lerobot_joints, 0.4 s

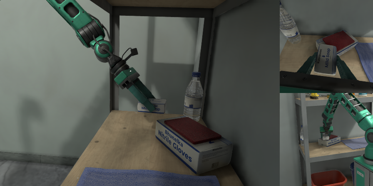R joints 70 43 -13 102 11 -6 28, 288 -848 128, -21 -69 -69, -96 29 -1, 68. Camera -381 -747 347, 97 -7 -25, -6 -100 4
{"j1.pos": 70.4, "j2.pos": 43.0, "j3.pos": -13.4, "j4.pos": 102.1, "j5.pos": 11.5, "j6.pos": -5.6, "j7.pos": 27.6, "grip.pos": 53}

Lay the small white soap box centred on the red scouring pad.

{"j1.pos": 69.1, "j2.pos": 49.9, "j3.pos": -13.7, "j4.pos": 87.6, "j5.pos": 22.9, "j6.pos": 10.5, "j7.pos": 39.5, "grip.pos": 52}
